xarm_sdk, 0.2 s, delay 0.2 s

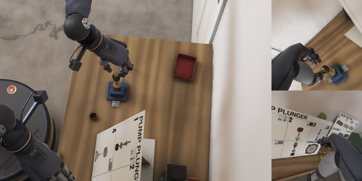R 622 -9 312, 0 0 -100, 100 0 0, 96, tips 15 -12 123, 21 106 124, 4 106 125, -13 107 122, -28 104 102. L 511 343 165, -1 0 -100, -88 -47 0, 23, tips 15 -28 124, 24 -66 125, 6 -66 125, -10 -40 66, -22 -39 60. Base. Camera 927 -73 1360, -25 31 -92, 77 64 1
right.set_servo_cartesian([622.1, -8.6, 311.6, -180.0, 0.0, 90.0])
right.set_gripper_position(850)
right.move_thumb(14.9, -12.0, 123.1)
right.move_index(21.1, 105.6, 124.2)
right.move_middle(3.9, 106.3, 125.3)
right.move_ring(-12.5, 106.7, 121.6)
right.move_little(-28.2, 104.4, 102.2)
left.set_servo_cartesian([510.6, 342.6, 165.3, 179.9, 0.4, -61.9])
left.set_gripper_position(201)
left.move_thumb(15.3, -28.2, 124.2)
left.move_index(23.5, -65.8, 125.0)
left.move_middle(6.5, -65.8, 125.0)
left.move_ring(-9.8, -40.2, 65.9)
left.move_little(-21.5, -39.0, 59.6)
base.move(0.0, 0.0, 0.0)

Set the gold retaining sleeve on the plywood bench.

right.set_servo_cartesian([622.3, -8.2, 311.3, -180.0, 0.0, 90.0])
left.set_servo_cartesian([511.1, 343.5, 141.9, 179.9, 0.3, -61.8])
left.set_gripper_position(205)
left.move_thumb(15.4, -27.8, 124.3)
left.move_index(23.7, -66.1, 124.6)
left.move_middle(6.4, -66.6, 125.2)
left.move_ring(-9.8, -40.2, 66.0)
left.move_little(-21.3, -39.0, 59.7)
